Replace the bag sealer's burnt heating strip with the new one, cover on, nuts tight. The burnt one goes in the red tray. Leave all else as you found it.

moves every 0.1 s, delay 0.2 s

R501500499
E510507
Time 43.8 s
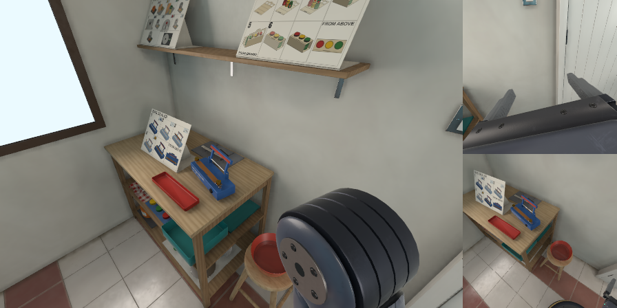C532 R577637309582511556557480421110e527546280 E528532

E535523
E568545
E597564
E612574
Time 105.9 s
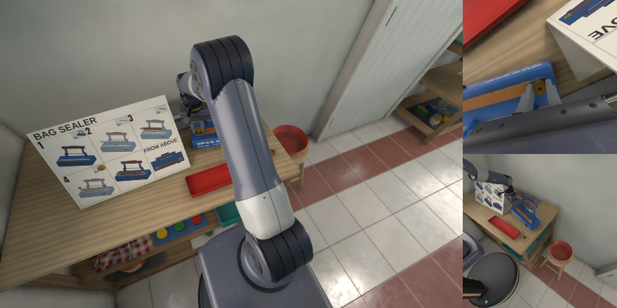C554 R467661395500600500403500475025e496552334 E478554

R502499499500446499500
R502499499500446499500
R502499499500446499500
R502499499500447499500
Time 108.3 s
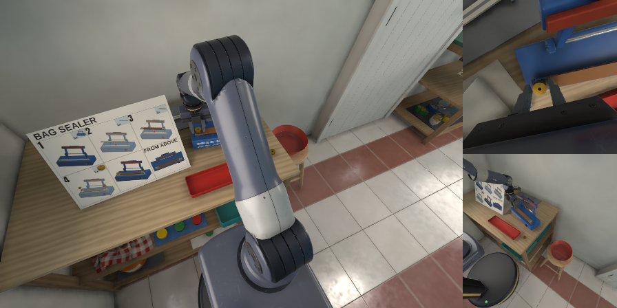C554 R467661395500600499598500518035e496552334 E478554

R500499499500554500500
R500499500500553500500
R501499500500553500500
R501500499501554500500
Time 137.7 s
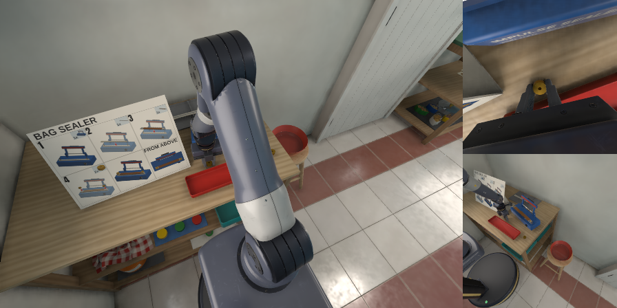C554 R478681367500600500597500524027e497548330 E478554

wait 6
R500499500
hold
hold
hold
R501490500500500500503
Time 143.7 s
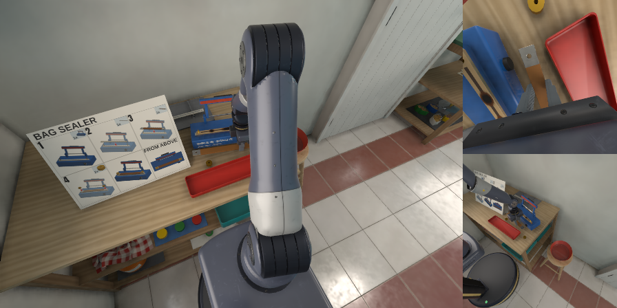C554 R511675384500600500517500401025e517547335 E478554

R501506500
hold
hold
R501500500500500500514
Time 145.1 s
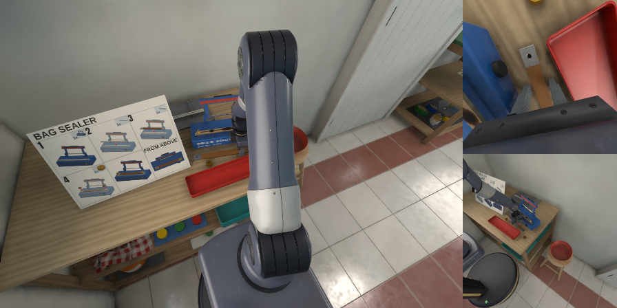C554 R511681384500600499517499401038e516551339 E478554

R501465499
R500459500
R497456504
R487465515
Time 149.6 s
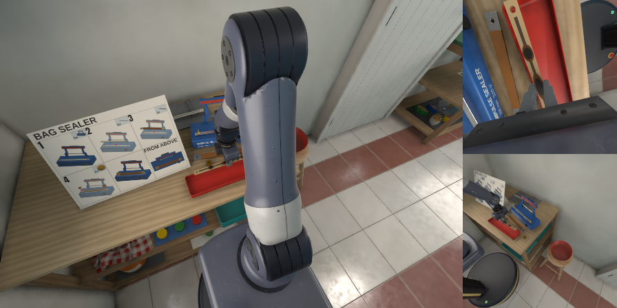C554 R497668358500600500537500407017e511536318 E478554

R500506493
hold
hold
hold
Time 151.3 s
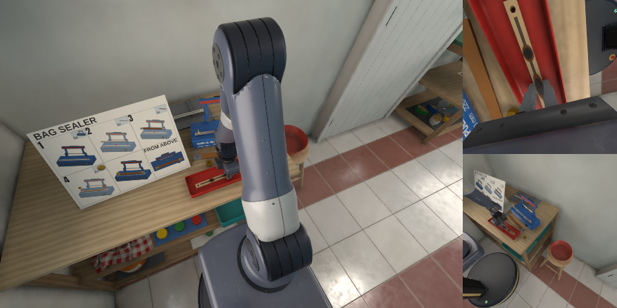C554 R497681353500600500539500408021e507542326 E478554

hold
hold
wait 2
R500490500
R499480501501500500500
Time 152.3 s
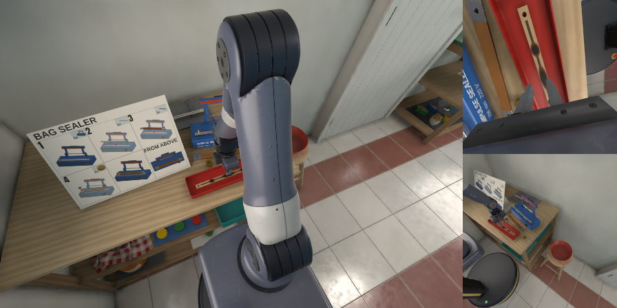C554 R495669357497600507538508408028e510536316 E478554

R472475544522501510500
R472475544522500509500
R471476545518500507500
R471479544513500506500
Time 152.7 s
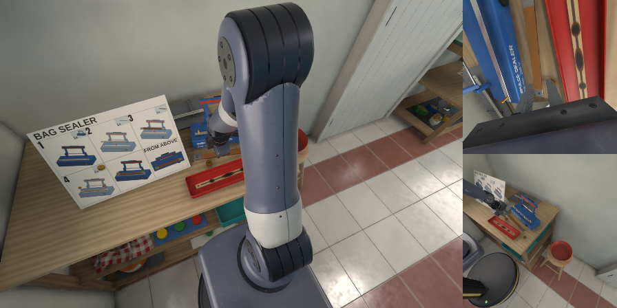C554 R485660373486593534535536414028e510533312 E478554

R471483544
R472487542499500500500
R473491542493500497500
R473494542490500496500
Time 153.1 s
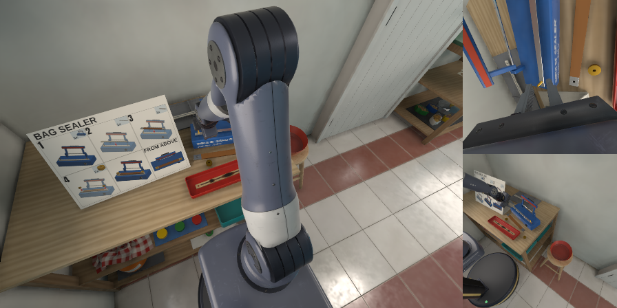C554 R472652392481586547532551420028e507535314 E478554

R474498541488500495500
R475501542488500495500
R477505544489500496500
R480510544491501497500
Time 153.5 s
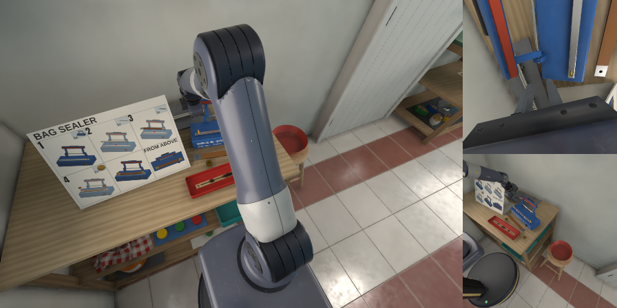C554 R460650411487594532536534413028e499545327 E478554

R484517542493501497500
R487522538494500497500
R494526528
R500529519499500500500
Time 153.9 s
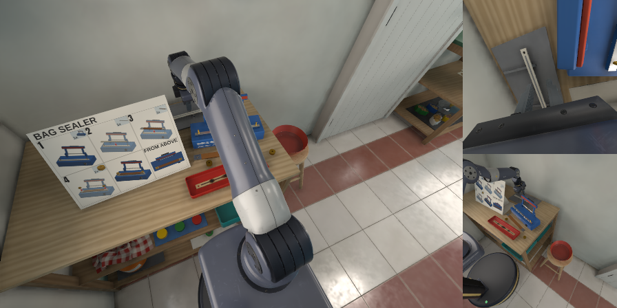C554 R452657429493598518536520409028e491567344 E478554

R503523511
R503518506
R501508503
hold
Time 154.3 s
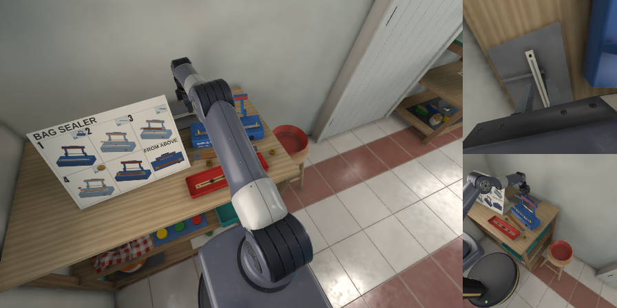C554 R452668437494599515537517408028e489586353 E478554

R501499500
R501499499
hold
hold
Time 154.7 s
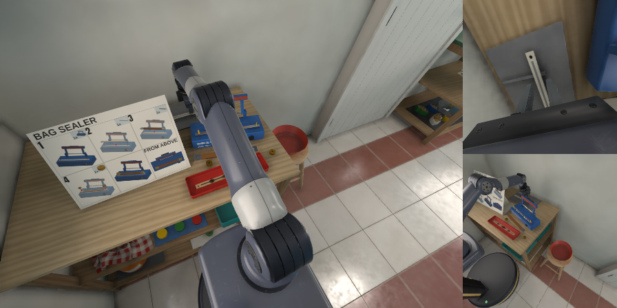C554 R452670437494599516537517409028e489588354 E478554

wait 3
R498505501
R496511502
R496516503
R496516503
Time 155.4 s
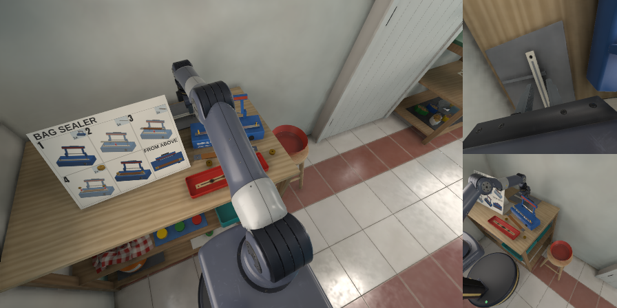C554 R451671438494598516537517409028e489589354 E478554

R498513502
R499509501
R501505500
hold
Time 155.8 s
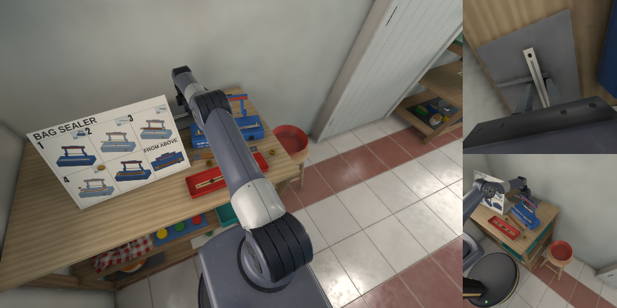C554 R449678439494599516537517409028e487596355 E478554

hold
hold
R500499499500500500472
hold
hold
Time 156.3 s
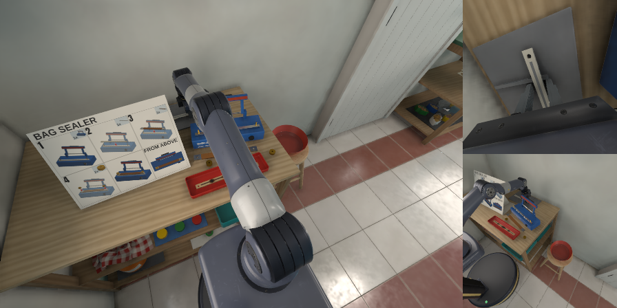C554 R450679439494598516537517409028e487597356 E478554

R501499500
R501498500
R501495499
R501492498
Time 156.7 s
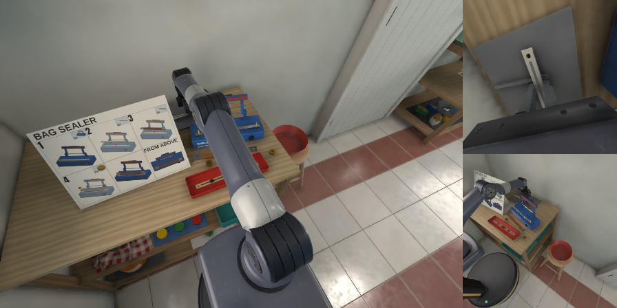C554 R449679439494599516537517409017e487597356 E478554

R502488497
R502485497
R502486497
R501488497
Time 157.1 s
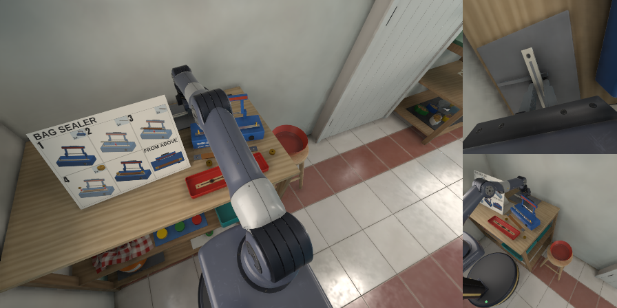C554 R450675438494598516537517409017e487595355 E478554

R501493498
hold
hold
R501490499
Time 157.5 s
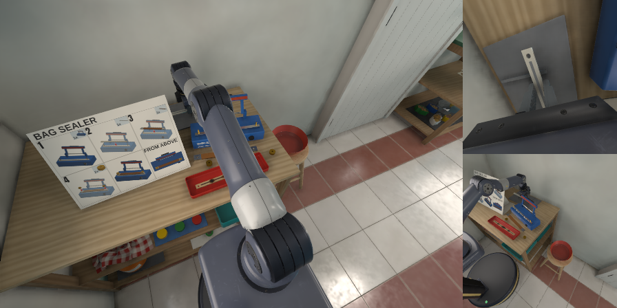C554 R450672438494599516537517409017e488591354 E478554

R501479499
R502469499
R506465500
R518461502500501500500
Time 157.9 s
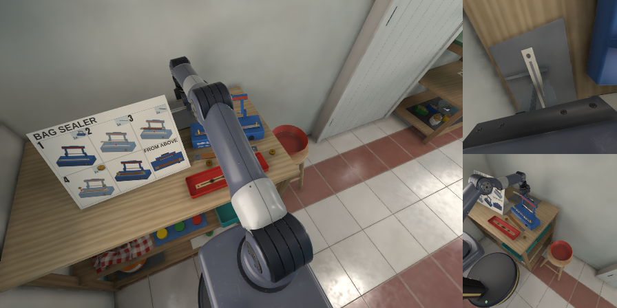C554 R450666438494598516537517409017e488589354 E478554

R531462503500502500500
R541467503500503500500
R545473500499503500500
R547473497499504500500
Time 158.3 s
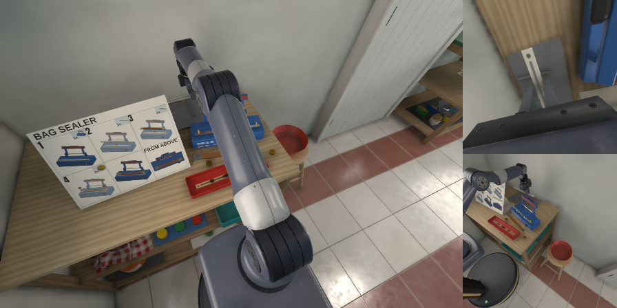C554 R459650439494598517535518408017e493579352 E478554

R547473493500504500500
R546475487500504500500
R545478483500504500500
R544486477500504500500
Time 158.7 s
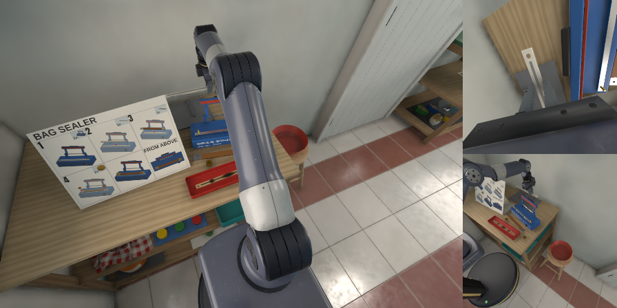C554 R479639437495598517530517406017e503566348 E478554

R542494471500504500500
R539499465500504500500
R535503461499504499500
R529512461499504499500
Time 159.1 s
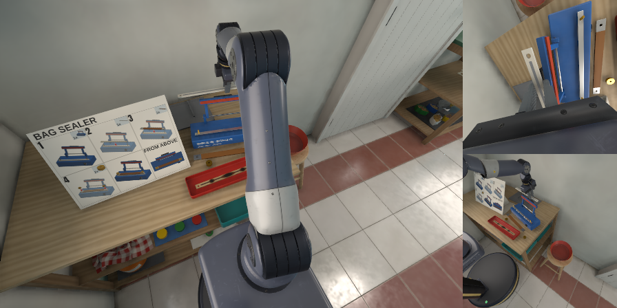C554 R498634426495598517524518404017e513551338 E478554

R522522464500503500500
R517531469500502500500
R511536477500502500500
R508534483
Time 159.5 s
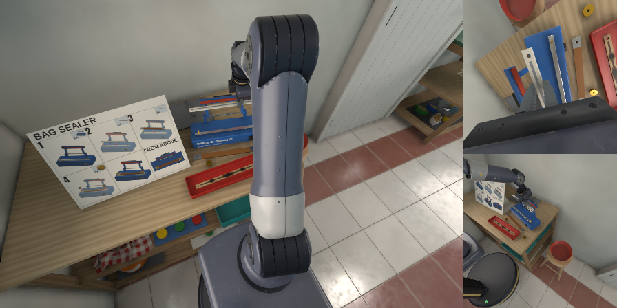C554 R509641410496598517519518403017e519541328 E478554

R505527488500501500500
R503520493
R501513497
R500506499
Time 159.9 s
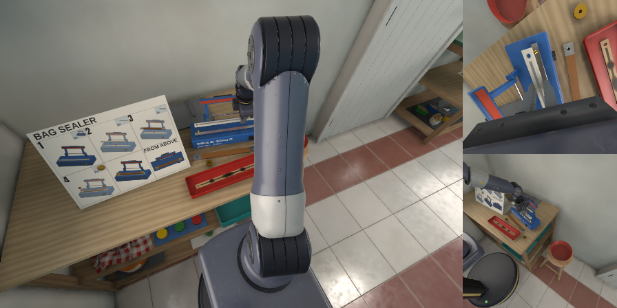C554 R512656404497598517517518403017e520543329 E478554

hold
hold
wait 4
R500500499
R500502500
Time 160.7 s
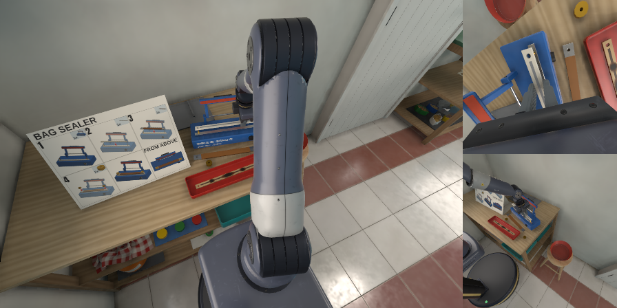C554 R512658403497598517517518403017e520543330 E478554

R500504500
R501505499
R501505499
R500506499
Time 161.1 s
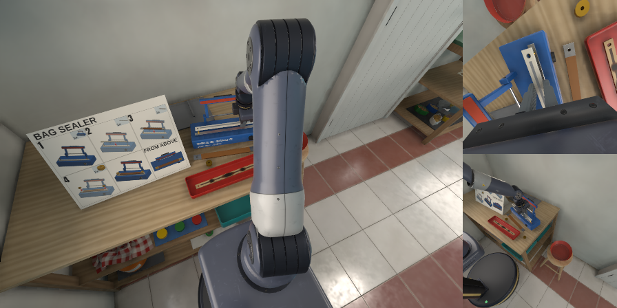C554 R512659404497598517517517403017e520544331 E478554

R500506500
R500506499
R501505499
R500505499
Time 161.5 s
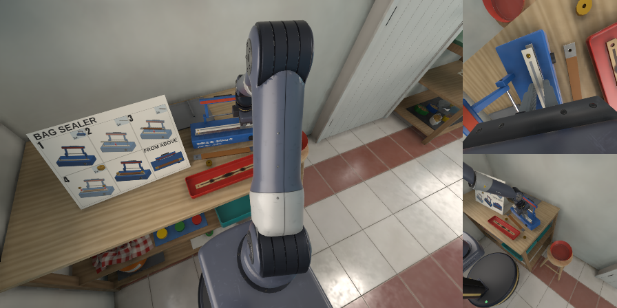C554 R512662404497598517517518403017e519545332 E478554

R500506500
R500505500
R501503499
hold
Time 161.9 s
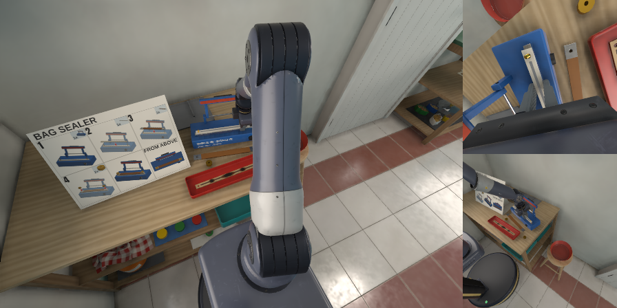C554 R512665404497598517517517403017e519546334 E478554

hold
hold
R500499499500500500524
hold
hold
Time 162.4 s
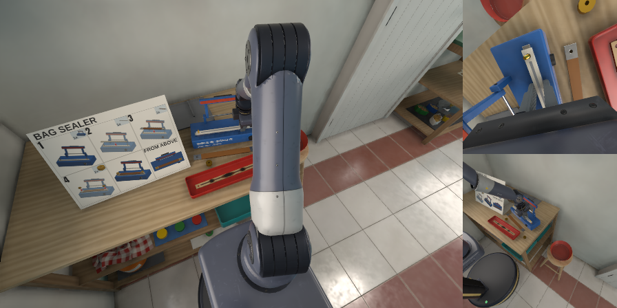C554 R513665403497598517517518403017e519547334 E478554

hold
hold
hold
hold
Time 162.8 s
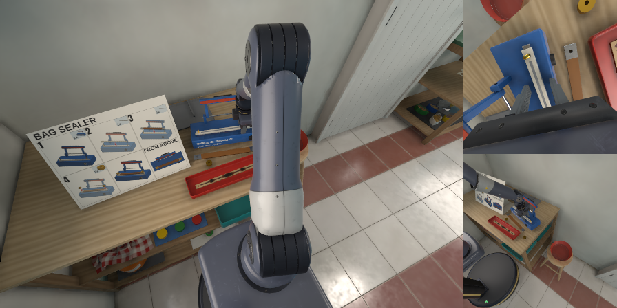C554 R512665403497598517517517403041e519546334 E478554

hold
R500491500
R500483499
R500478494499500500500
R500478486497500499500
R498488472493500499500
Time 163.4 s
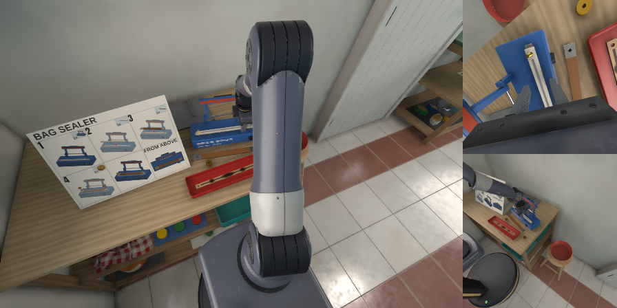C554 R512660403497598517517517403041e519545332 E478554

R496500459489499498500
R496513460490499498500
R497523469492500499500
R499529483
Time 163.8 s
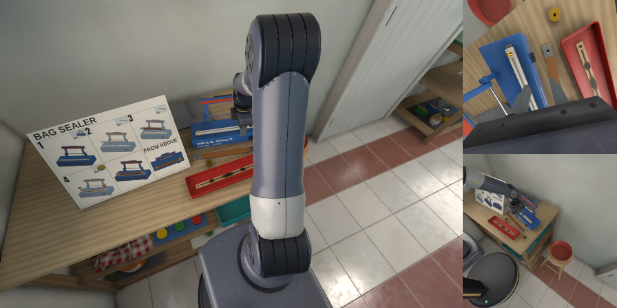C554 R511657390499600506518506402041e519540326 E478554

R500529494
R500523498
R500517500
R500508500500500500500
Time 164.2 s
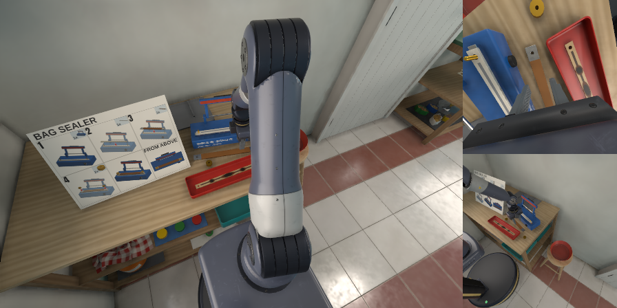C554 R510669384500600500518500402041e517543330 E478554

hold
hold
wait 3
R501506499
R501512499
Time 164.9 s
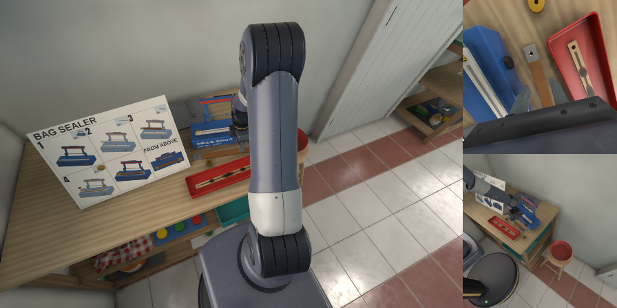C554 R510673384500600500518500402041e517546333 E478554

R501515500
R501515500
R501513499
R500510499
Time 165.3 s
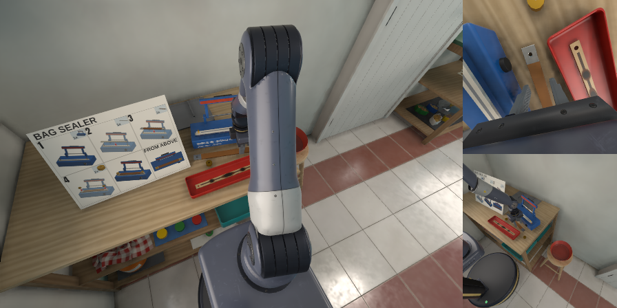C554 R511678384500600500518500402041e517549337 E478554

hold
hold
hold
R501500499500500500460
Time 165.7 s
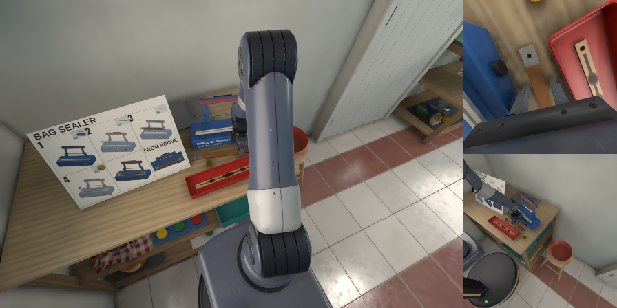C554 R511681384500600500518500402041e516551339 E478554

hold
hold
R500499500
hold
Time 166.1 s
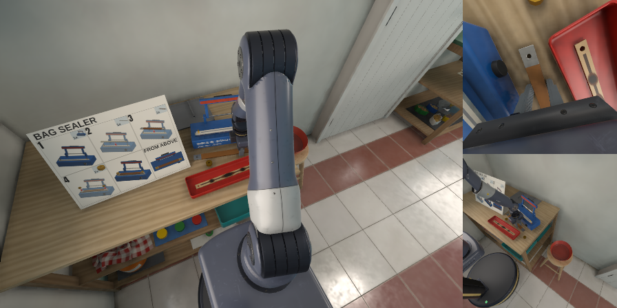C554 R511682384500600500518500402026e516551339 E478554

hold
R500498499
R500494499
R500490499
R501486499
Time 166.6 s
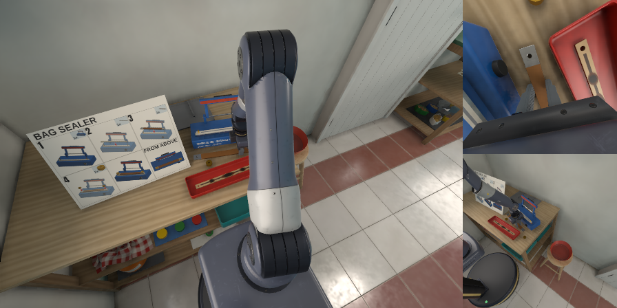C554 R511681384500600500518500402025e516550338 E478554

R501485500
R501487500
R500491500
hold
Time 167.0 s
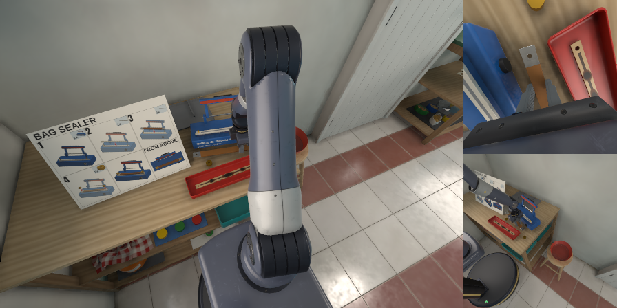C554 R511676384500600500518500402025e517548336 E478554

R500499499
hold
hold
R500491499
R500482499
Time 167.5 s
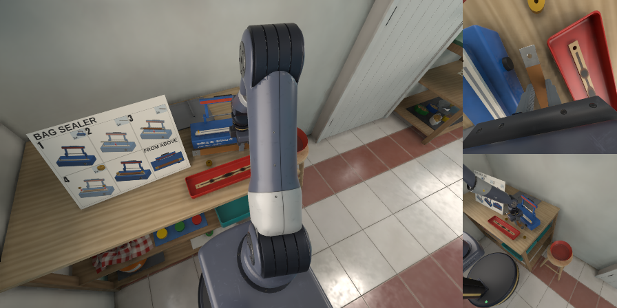C554 R511674384500600500518500402025e517547334 E478554

R501474500
R501469502
R502467510
R503468519
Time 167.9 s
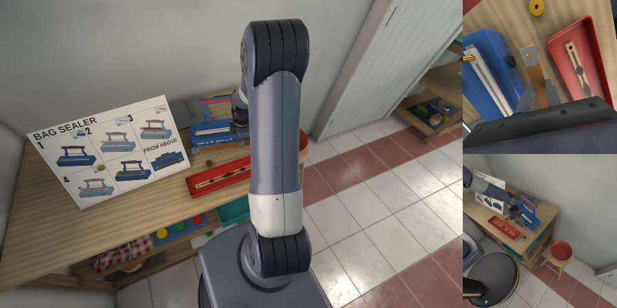C554 R511667384500600500518500402025e517543330 E478554

R503479528
R504491533
R504500531
R503502525
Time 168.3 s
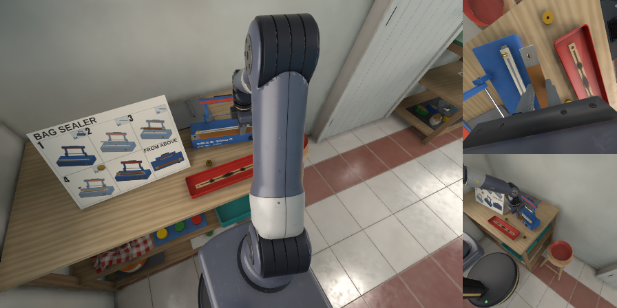C554 R511655392500600500518500402025e519541328 E478554

R502503515
R501504508
R501503503
hold
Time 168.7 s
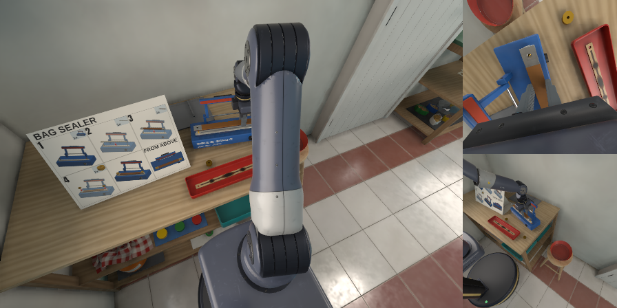C554 R513656403500600500518500402025e519547334 E478554

hold
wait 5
R500500499
hold
R499500498
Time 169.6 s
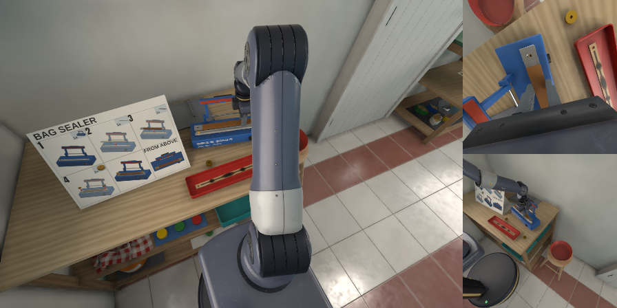C554 R513657404500600500518500402025e519548335 E478554

R500500499
hold
hold
R500499499
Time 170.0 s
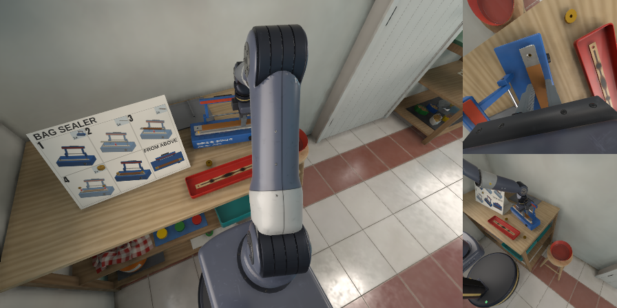C554 R513657403500600500518500402025e519548336 E478554

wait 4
R500501499
R500503499
R501504499
R501504499
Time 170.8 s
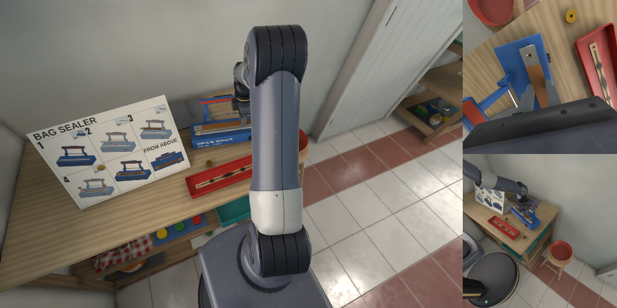C554 R513658403500600500518500402025e519548336 E478554

R500504499
R500504499
R500505499
R501505500
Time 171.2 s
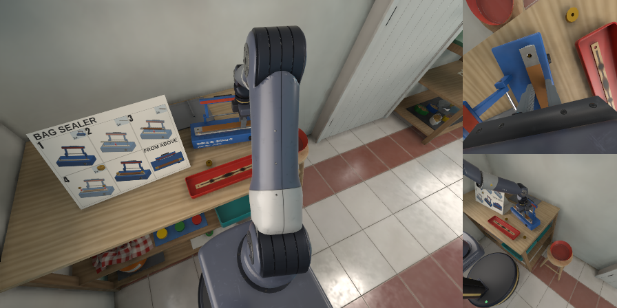C554 R513660403500600500518500402025e519549337 E478554

R501504500
R500504499
R500504499
hold
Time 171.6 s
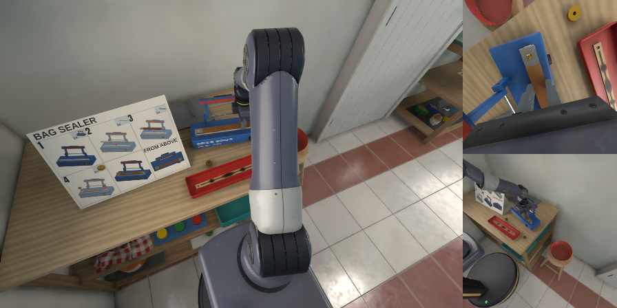C554 R513662403500600500518500402025e519550338 E478554

hold
hold
R500500499500500500516
hold
hold
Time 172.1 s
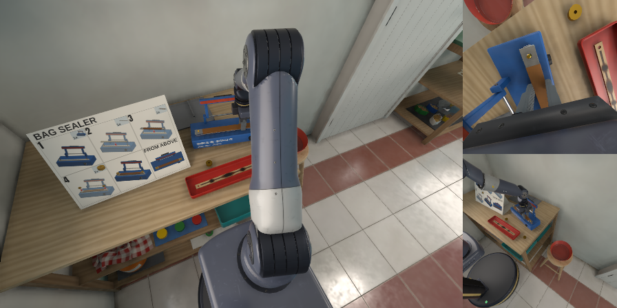C554 R513663403500600500518500402026e519550338 E478554

hold
hold
hold
R501491499
R502482498500498500500
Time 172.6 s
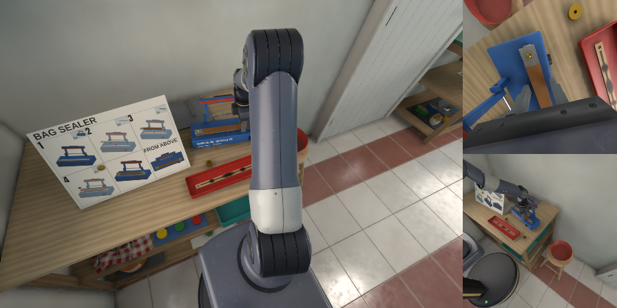C554 R513663403500600500518500402041e519550338 E478554

R509477494500492500504
R517478488500486500500
R528485481500476500500
R536495475500468500497
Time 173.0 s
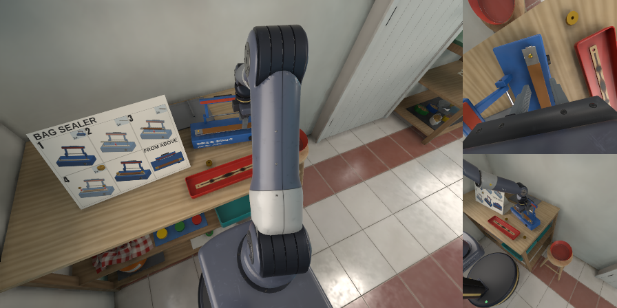C554 R514657402500600500523500403045e520547335 E478554

R539504473500466500500
R539511473500466499500
R536520475500469499500
R529526480500474500500
